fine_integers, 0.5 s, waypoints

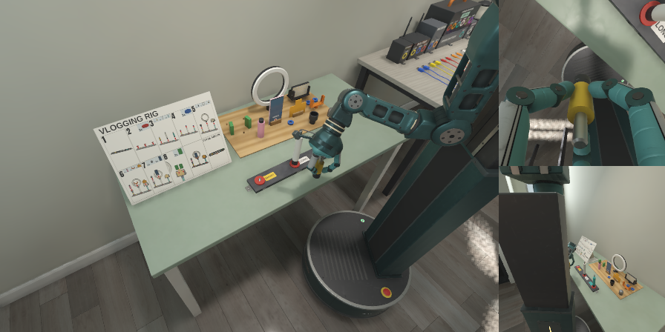R 341 -8 176, 0 0 -100, -76 -65 0, 19, tips 0 -18 151, 15 9 151, -15 9 151. Base. Camera 578 560 846, -1 -65 -76, -100 1 0
34138,-837,17622,-28488,13169,-45,1884,0,-1814,15105,1488,859,15091,-1545,892,15117,0,0,0

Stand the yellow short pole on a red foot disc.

34175,-952,17669,-28483,13169,-30,391,0,586,13606,-1108,-939,13292,1205,-1108,13018,10227,-1168,-2349
